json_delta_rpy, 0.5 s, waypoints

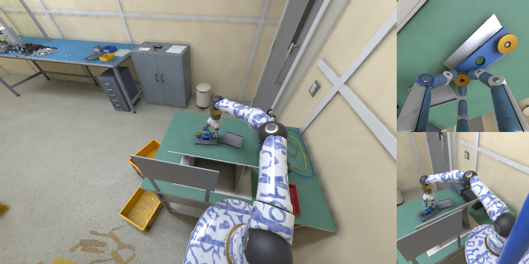R 622 189 71, 0 0 -100, 91 42 0, 23, tips 0 -20 146, 16 9 146, -18 10 146. Base. Head 11 49. Camera 17 167 766, 65 13 -75, 20 -98 0

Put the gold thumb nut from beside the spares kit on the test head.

{"arm": {"position": {"x": -0.3, "y": -1.2, "z": -1.3}, "rotation": {"roll": 0.0, "pitch": 0.0, "yaw": -65.2}, "grip": 0.05, "thumb": {"thumb_x": 0.0, "thumb_y": 12.4, "thumb_z": -5.4}, "index": {"index_x": -14.7, "index_y": -7.5, "index_z": -8.0}, "middle": {"middle_x": 14.4, "middle_y": -12.7, "middle_z": -9.0}}, "base": {"forward": 0.0, "left": -0.1, "turn_left": 0.0}}
